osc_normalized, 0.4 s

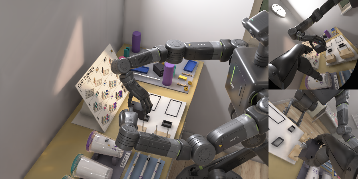R 529 12 999, 7 15 -99, -92 39 -1, 74, tips 16 4 125, 21 92 126, 4 93 125, -13 92 122, -28 89 109. L 571 181 1045, -3 -45 -89, 11 89 -45, 96, tips 15 12 123, 21 -106 124, 4 -106 125, -13 -107 122, -28 -104 102. Base. Camera 669 1136 2029, -8 -77 -63, -100 6 6

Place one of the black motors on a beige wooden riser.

[0.001, -0.001, -0.093, 0.000, 0.000, 0.000, -0.23, -0.010, -0.001, 0.000, 0.000, 0.000, 0.000, 0.000, 0.000, 0.000, 0.003, 0.004, 0.002, 0.000, 0.000, 0.000, 0.000, 0.000, 0.000, 0.000, 0.000, 0.000, -1.00, 0.000, 0.000, 0.000, 0.000, 0.000, 0.000, 0.000, 0.000, 0.000, 0.000, 0.000, 0.000, 0.000, 0.000, 0.000, 0.000, 0.000, 0.000]
